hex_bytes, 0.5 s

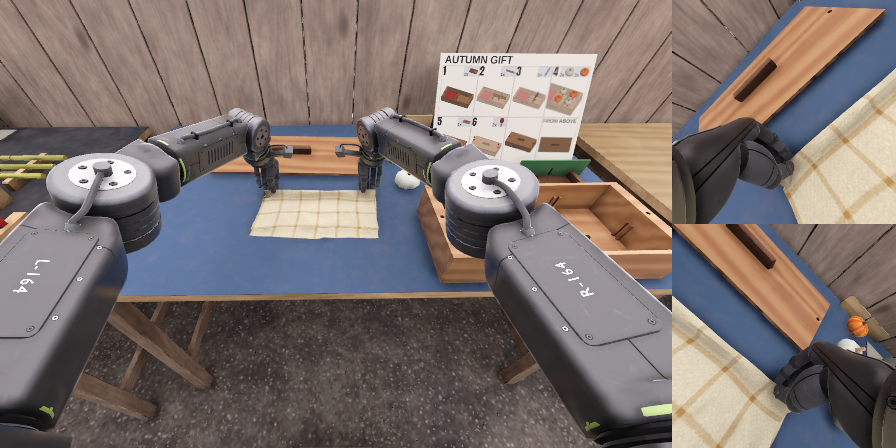R 73 459 569, 0 97 -24, 1 24 97, 0, tips 14 38 102, 18 50 105, 4 50 104, -11 45 102, -24 47 92. L -165 461 568, -1 97 -25, 0 -25 -97, 0, tips 13 -38 102, 17 -49 105, 3 -48 103, -10 -45 102, -24 -47 92. Base. Head 0 46. Camera 482, 0 72 69, 100 0 0

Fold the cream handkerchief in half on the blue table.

7FF7F88037E57FF800FF880080080080080080080080080080080080080080080080080080081B800800FFF800800800800800800800800800800800800800800800800800800800800
